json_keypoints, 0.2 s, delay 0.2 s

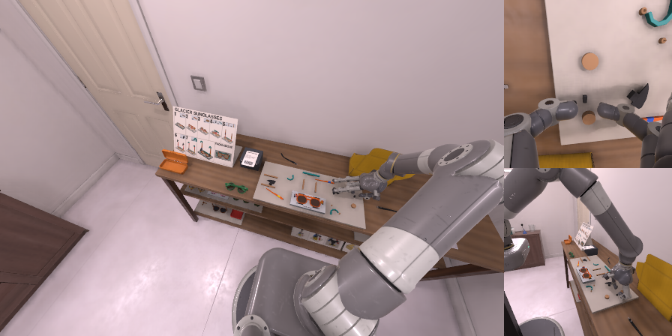R 609 -223 43, 1 14 -99, 3 99 14, 25, tips 0 -25 158, 30 121 160, 0 23 160, -30 125 157. Base. Camera 11 179 870, 58 18 -80, 30 -96 0
{"arm": {"points": [608.1, -239.6, 161.7, 608.4, -245.6, 39.7, 609.8, -201.0, 45.8], "thumb": [0.0, -25.5, 157.6], "index": [30.3, 121.4, 160.0], "middle": [0.0, 22.9, 160.1], "ring": [-30.3, 124.9, 156.9]}, "base": [0.0, 0.0, 0.000]}

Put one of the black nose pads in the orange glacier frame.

{"arm": {"points": [608.2, -239.4, 143.9, 608.6, -239.5, 22.7, 609.5, -206.3, 27.4], "thumb": [0.0, -20.9, 157.9], "index": [30.3, 125.2, 156.4], "middle": [0.0, 14.8, 160.1], "ring": [-30.3, 125.0, 156.9]}}
